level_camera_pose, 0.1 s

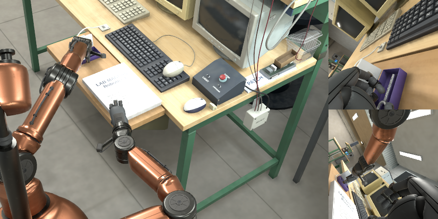R -78 1271 1236, -5 66 75, -24 -74 63, 24, tips 12 21 105, 18 58 105, 3 58 105, -10 58 102. L -219 1374 1661, 0 98 18, 2 18 -98, 10, tips 14 -22 90, 15 -54 91, 5 -37 62, -8 -34 55. Camera 1399, 5 71 70, 100 -8 0
R481818559495566575476426563024t500500500i500500500m500500500r500500500 L445844665500598518502518402010t500500500i500500500m500500500r500500500

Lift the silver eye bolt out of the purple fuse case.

Rm500499500 L445847665500598518502518402010t500500501i499498501m500500501r500500501
